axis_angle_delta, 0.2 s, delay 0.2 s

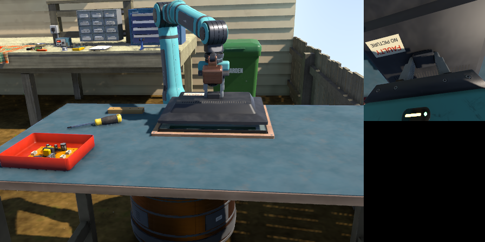R 450 196 955, 0 0 -100, 1 100 0, 47. Base. Camera 1706 240 1296, -93 -12 -33, -12 99 -4

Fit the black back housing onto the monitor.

position: 0.0 0.0 -2.1; gripper: 3.7
base: 0.0 0.0 0.0
